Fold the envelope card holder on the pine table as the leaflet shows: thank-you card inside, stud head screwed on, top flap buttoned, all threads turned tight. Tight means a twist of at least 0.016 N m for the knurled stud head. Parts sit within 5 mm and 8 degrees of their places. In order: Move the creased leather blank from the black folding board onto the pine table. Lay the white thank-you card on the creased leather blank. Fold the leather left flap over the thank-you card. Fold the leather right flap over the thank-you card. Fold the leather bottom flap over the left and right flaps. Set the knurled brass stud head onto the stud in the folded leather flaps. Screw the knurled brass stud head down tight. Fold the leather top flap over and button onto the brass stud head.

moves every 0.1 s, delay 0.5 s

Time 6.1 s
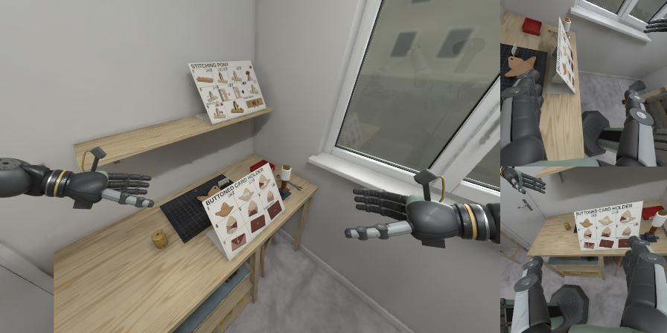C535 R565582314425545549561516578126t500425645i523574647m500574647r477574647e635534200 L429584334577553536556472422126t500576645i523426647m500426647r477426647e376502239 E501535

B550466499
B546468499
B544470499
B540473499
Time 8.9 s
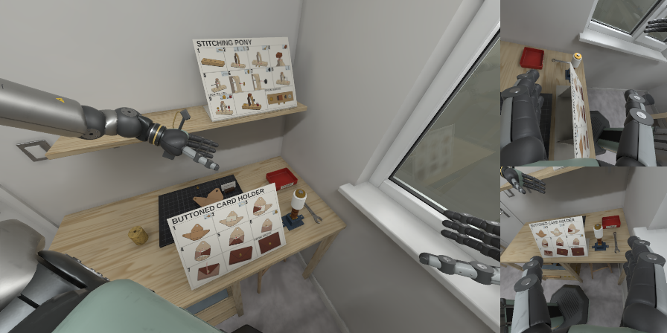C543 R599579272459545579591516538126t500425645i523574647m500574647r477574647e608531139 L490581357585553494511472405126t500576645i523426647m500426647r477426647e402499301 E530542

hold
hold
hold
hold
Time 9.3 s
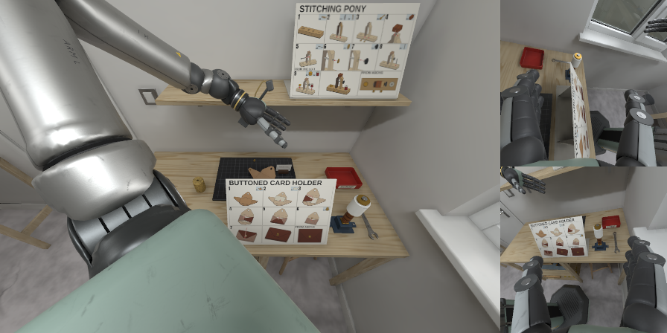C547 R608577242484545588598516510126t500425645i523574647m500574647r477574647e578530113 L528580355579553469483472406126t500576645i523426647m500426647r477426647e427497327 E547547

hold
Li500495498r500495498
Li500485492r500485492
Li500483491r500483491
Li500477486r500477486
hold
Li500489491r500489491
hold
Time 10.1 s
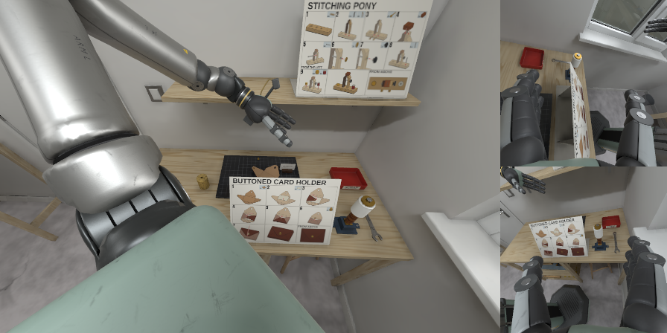C548 R608577240485545588598516509126t500425645i523574647m500574647r477574647e576530111 L530580354579553468481472406126t500576645i523424646m500426647r477424646e429497328 E548547

Li500496497r500496497
Lt500498500i500497497m500502500r500497497
L498499499498498501500t500494500m500506500
L496498499494494501500t500491500m500509500
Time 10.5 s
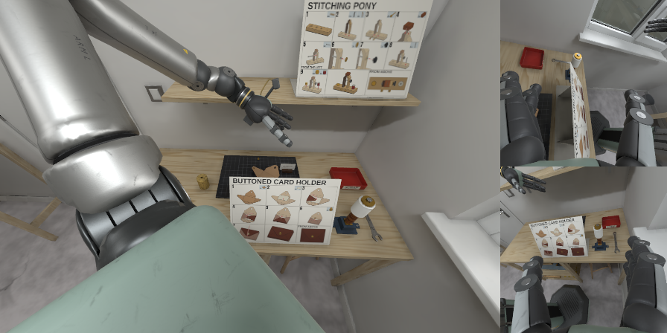C548 R608577240485545588598516509126t500425645i523574647m500574647r477574647e576530111 L530580354579553468481472406126t500576645i523401633m500426647r477401633e429497328 E548547

L493497499490490502500t500490500i500499499m500510500r500499499
L490497499485486504500t500490500m500510500
L489497499481482505500t500491500m500511500e476509490
L488498500479480505500t500493500m500511500e474511489
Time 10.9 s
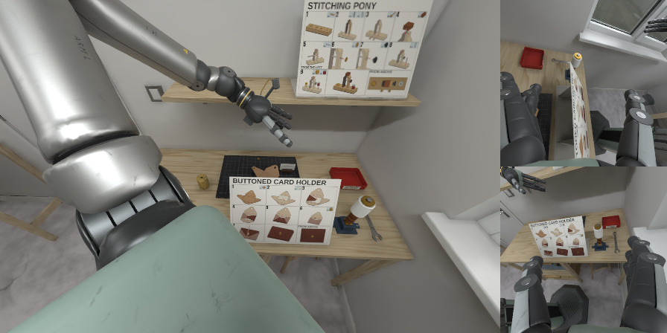C548 R608577240485545588598516509126t500425645i523574647m500574647r477574647e576530111 L530580354579553468481472406126t500575645i523399631m500426647r477399631e429497328 E548547

L487499502478480505500t500494500m500511500
L487500504477480505500t500494500m500511500
L488502506476480504500t500493499m500511500
L488503508476480504500t500492499m500511500
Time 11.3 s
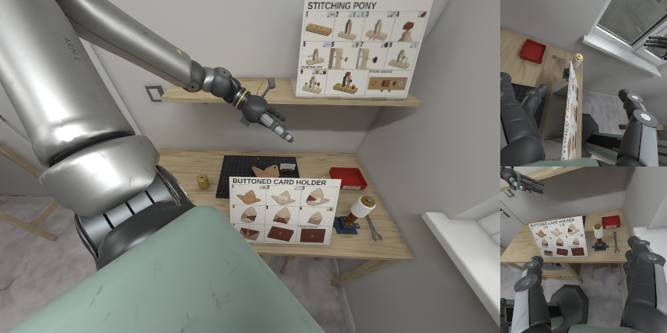C548 R608577240485545588598516509126t500425645i523574647m500574647r477574647e576530111 L527579354581551472496457410109t500565645i523398629m500438647r477398629e424498325 E548547

L488504509476480503500t500492500m500512500
L487504509476480503500t500491500m500512500
L487505510476481503500t500491500m500512500
L488507512476481502500t500491500m500512500
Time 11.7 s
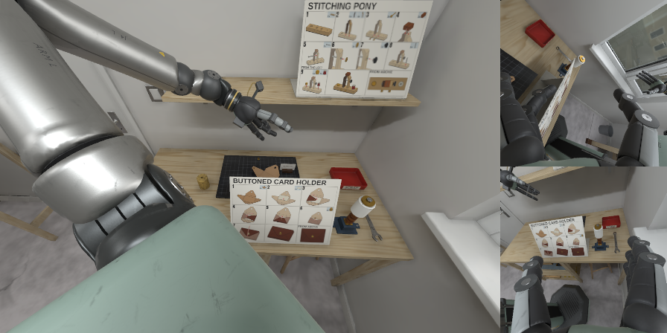C548 R608577240485545588598515509126t500425645i523574647m500574647r477574647e576530112 L523579356585550481525431433088t500557646i523398629m500451647r477398629e415501321 E548547

L489509513475481501500t500491500m500511500
L489509514475481501500t500491500m500506500
L489510515475481502500t500490500m500504500e497506502
L489511515475481501500t500488500e497507504
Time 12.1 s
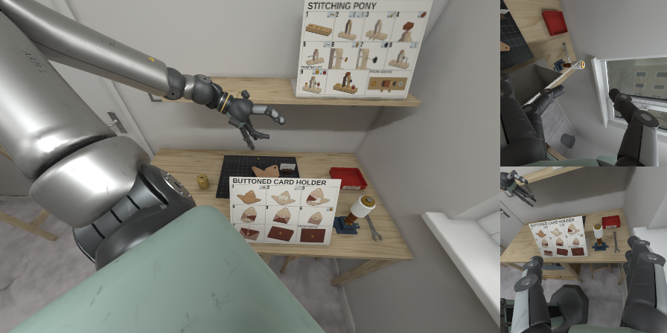C548 R608577240485545588598516509126t500425645i523574647m500574647r477574647e576530112 L517581360587549489544415473067t500549645i523398629m500464647r477398629e410504318 E548547

L490513515475481500500t500488500
L490513515475482500500t500498499m500503499
L490515515475482500500t500494498i500502502m500511496r500502502
L491515516475482500500t500497500i500499500m500501500r500499500
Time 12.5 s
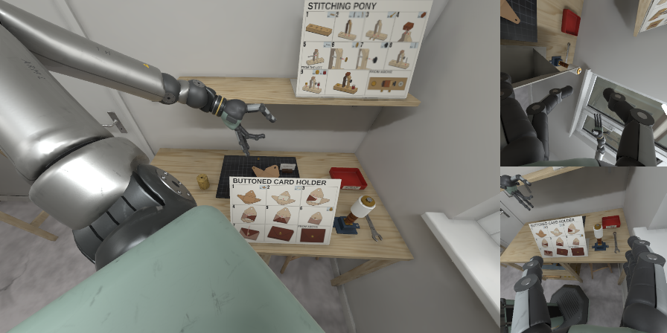C548 R608577240485545588598516509126t500425645i523574647m500574647r477574647e576530112 L513584366588548496548414520045t500539645i523398629m500477647r477398629e406508318 E548547

L492517516474482500500t500495500m500498501
L492517516474481500500
L492518515475481499500t500494499i500501501m500507498r500501501
L493519515475482499500t500498500i500499499m500499500r500499499
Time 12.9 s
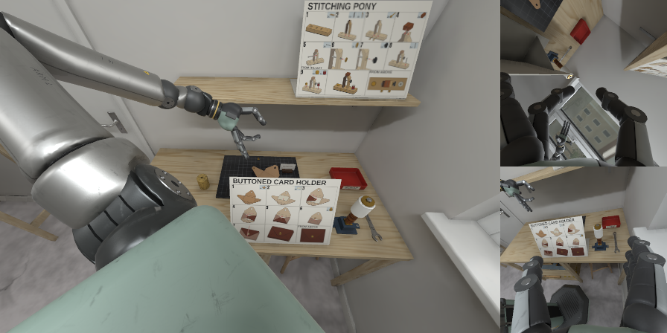C548 R608577240485545588598516509126t500425645i523574647m500574647r477574647e576530112 L509590374587549502537431563032t500528645i523398629m500479647r477398629e405512320 E548547

L494520515475482499500m500498500
L495521514474482499500
L496522513475482499500
L496524512475482499500
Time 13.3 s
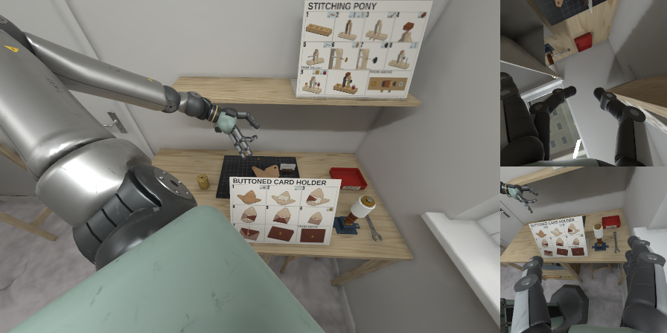C548 R608577240485545588598516509126t500425645i523574647m500574647r477574647e577530112 L505598381586551507515463592027t500525645i523398630m500480647r477398630e403519324 E548547

L497524511475481499500
L498525510474481499500
L498526508475482499500e506516512
L499527508475481499500
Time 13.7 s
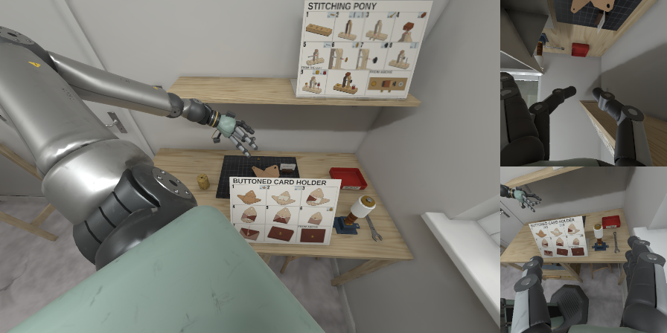C548 R608577240485545588598516509126t500425645i523574647m500574647r477574647e577530112 L503607389584553510488501599025t500523645i523399630m500480646r477399630e403526328 E548547

L500528506475481499500
L502528504475481499500
L503530502475481499500
L504530501476481499500
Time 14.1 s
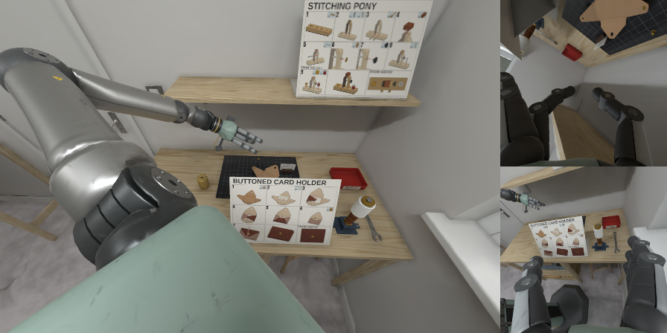C548 R608577240485545588598516509126t500425645i523574647m500574647r477574647e577530111 L502618394582556512462538584026t500523645i523399630m500479646r477399630e403535333 E548547

L505531498475481500500
L506532496475481500500
L508534493476480500500
L510535490476480500500
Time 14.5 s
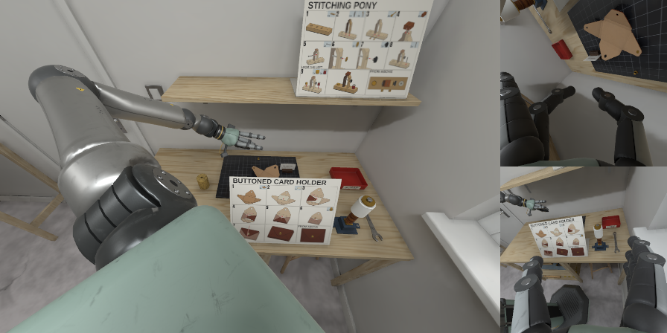C548 R608577240485545588598516509126t500425645i523574647m500574647r477574647e576530111 L502632398579560513441568544026t500523645i523399630m500479646r477399630e406545339 E548547

L511536487476480500500
L511537485477480501500
L511532485480483501500
L510526486483486501500
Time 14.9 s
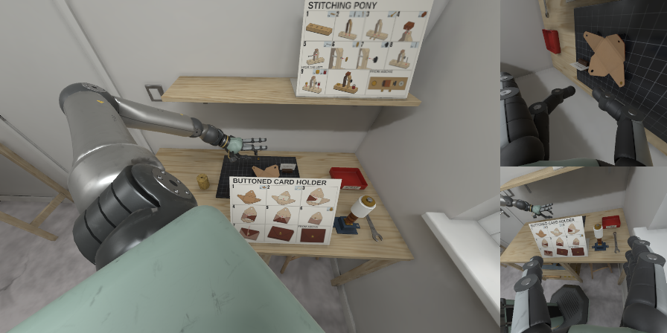C548 R608577240485545588598515509126t500425645i523574647m500574647r477574647e576530111 L505645397576564512435576504026t500523645i523399630m500479646r477399630e409553342 E548547

L507518490488490500500
L504510493493494500500
L501504496
L500500499500499500500
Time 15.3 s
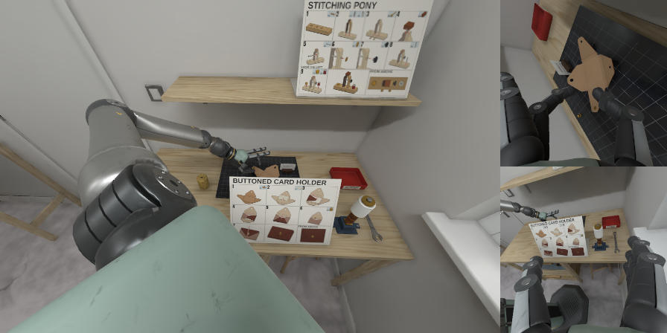C548 R608577240485545588598516509126t500425645i523574647m500574647r477574647e576530111 L510663392572569509442567453026t500523645i523399630m500479646r477399630e414566345 E548547

hold
hold
hold
hold
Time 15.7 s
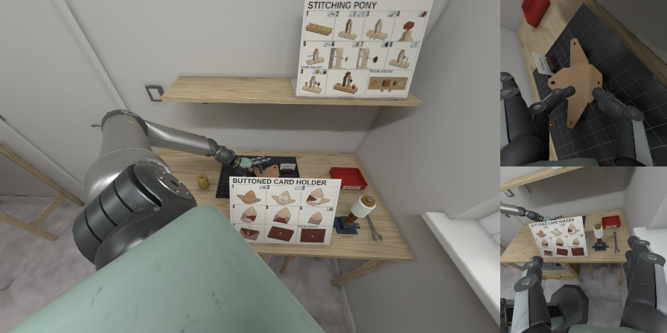C548 R608577240485545588598516509126t500425645i523574647m500574647r477574647e576530111 L513671388570571508449558436026t500523645i523399630m500479646r477399630e416570346 E548547

L499498498
hold
L499498499
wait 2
L499500499
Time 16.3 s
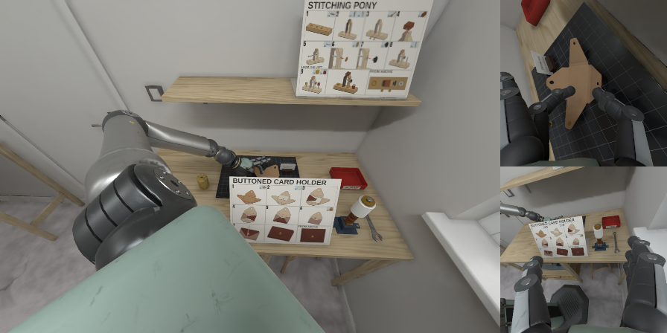C548 R608577240485545588598516509126t500425645i523574647m500574647r477574647e576530111 L513671388570571508449557436026t500523645i523399630m500479646r477399630e416570346 E548547

L498503498
L497507497
L496512496500499500500
L496516496
L501514497
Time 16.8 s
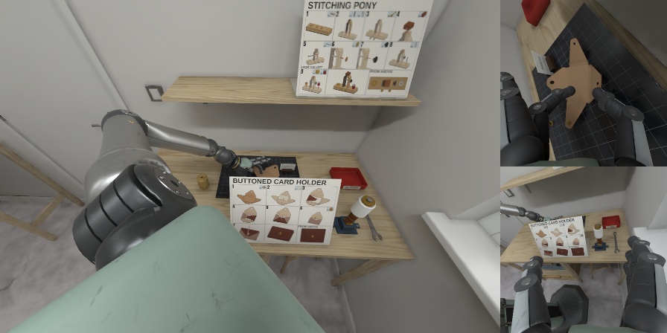C548 R608577240485545588598516509126t500425645i523574647m500574647r477574647e576530111 L513670388570571508449557436026t500523645i523399630m500479646r477399630e416570346 E548547

L507510500
L508506502
L507504502
L504501501
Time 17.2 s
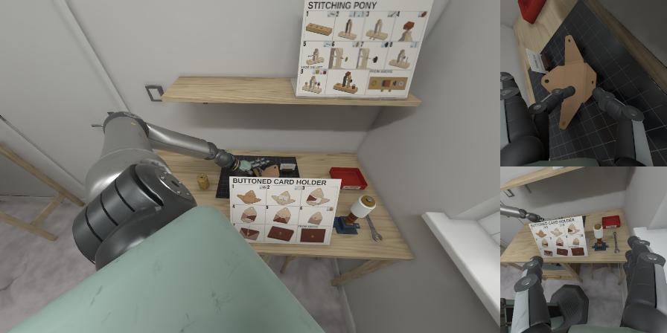C548 R608577240485545588598516509126t500425645i523574647m500574647r477574647e576530111 L511675387570571508450557435026t500523645i523399630m500479646r477399630e416571346 E548547

hold
hold
Lt500499500m500501500
Lt500496500m500504500
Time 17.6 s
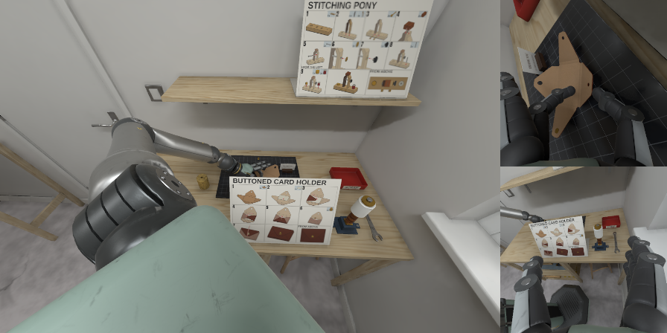C548 R608577240485545588598516509126t500425645i523574647m500574647r477574647e576530111 L514679387570571508450557435026t500523645i523399630m500479646r477399630e418576346 E548547

L499499500
Lt500496500m500504500
Lt500496500m500504500
Lt500496500m500504500
Lt500496500m500504500
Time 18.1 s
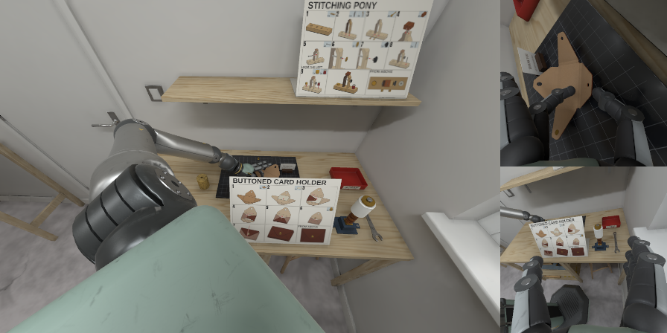C548 R608577240485545588598516509126t500425645i523574647m500574647r477574647e576530111 L515679388570571509450557435026t500523645i523399630m500479646r477399630e419577347 E548547

L500499499t500496500m500504500
Lt500496500m500504500
Lt500495500m500504500
Lm500504500
